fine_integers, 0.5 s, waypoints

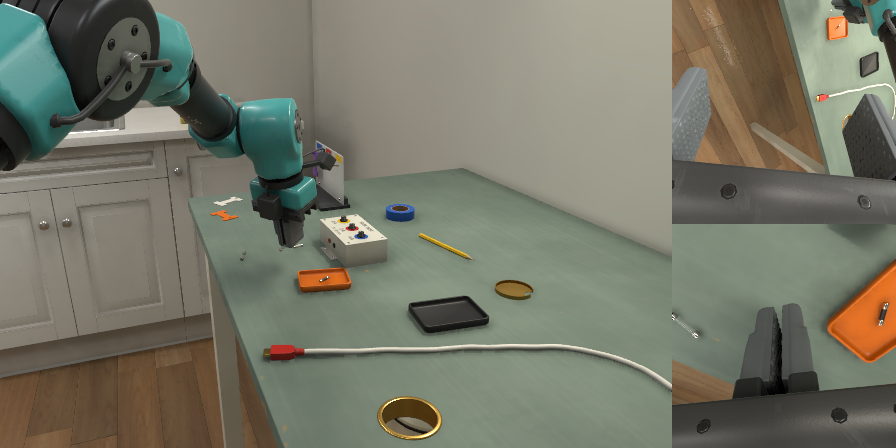R 771 48 60, 21 8 -97, 20 -98 -4, 4. L 407 199 348, 67 -4 -74, 47 -75 47, 94. Camera 203 -594 394, 68 65 -35, 69 -73 -1
77054,4762,6032,-30515,-3016,-3354,369,40731,19852,34755,25159,9356,9471,9400

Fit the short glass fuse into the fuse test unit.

81254,2127,9408,-26348,-5610,-10067,0,40729,19846,34758,25162,9360,9477,9400
